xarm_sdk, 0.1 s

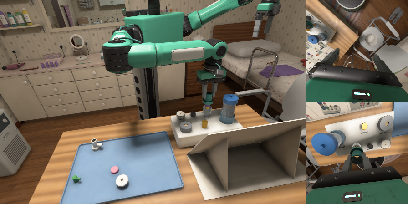R 567 -120 195, -1 0 -100, -50 -87 0, 31. L 597 213 414, 0 0 -100, 0 100 0, 110. Base. Camera 927 -697 579, -69 49 -53, 62 78 -8
right.set_servo_cartesian([566.6, -119.9, 194.7, 179.8, 0.2, -29.9])
right.set_gripper_position(241)
left.set_servo_cartesian([596.9, 212.9, 414.0, -180.0, -0.1, -180.0])
left.set_gripper_position(850)
base.move(0.0, 0.0, 0.0)

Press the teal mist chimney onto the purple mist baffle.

right.set_servo_cartesian([566.7, -119.8, 186.2, 179.8, 0.2, -29.9])
right.set_gripper_position(152)
left.set_servo_cartesian([597.0, 212.8, 413.9, -180.0, 0.0, -180.0])
